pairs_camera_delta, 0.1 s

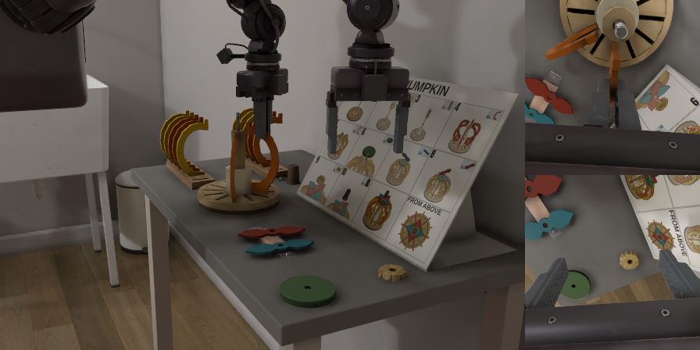R 162 -47 907, -1 96 28, 100 -1 6, 95. L 1 -84 1129, 0 96 27, 58 -22 78, 5. Base. Camera 1146, 0 -96 -28

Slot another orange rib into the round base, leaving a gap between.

R: position x=+0 y=+0 z=+0 rotation rx=-0.1 ry=+0.0 rz=+0.0 | L: position x=+1 y=+3 z=+1 grip=-5 | base forward=+0 left=+0 turn_left=+0.0
